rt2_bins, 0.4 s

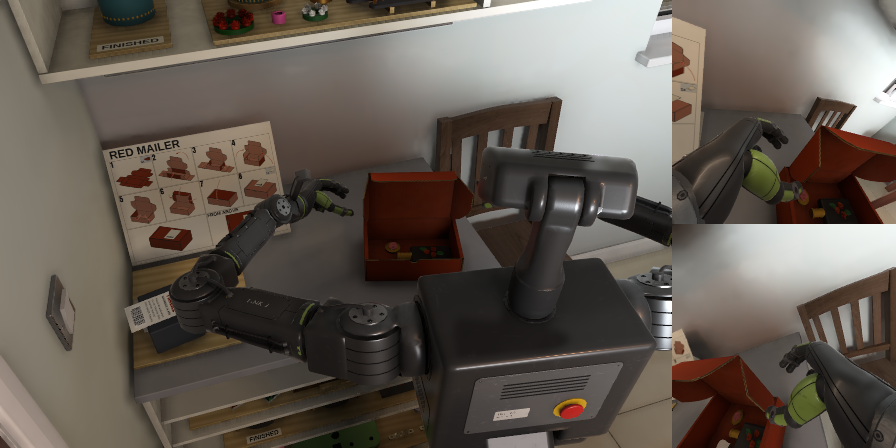R 563 -146 947, 15 85 -50, 99 -17 1, 60, tips 15 9 125, 24 84 125, 7 84 126, -10 40 66, -21 39 59. L 583 193 948, 6 -86 -50, -100 -6 0, 59, tips 15 -10 124, 23 -84 125, 6 -84 125, -10 -40 66, -21 -39 60. Base. Camera -445 299 1794, 75 -6 -66, -11 -99 -3

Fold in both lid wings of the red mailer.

0 131 126 128 128 128 133 96 128 128 128 128 128 128 128 128 128 128 128 128 128 128 128 144 133 128 128 129 98 96 128 128 128 128 128 128 128 128 128 128 128 128 128 128 128 128 128 128
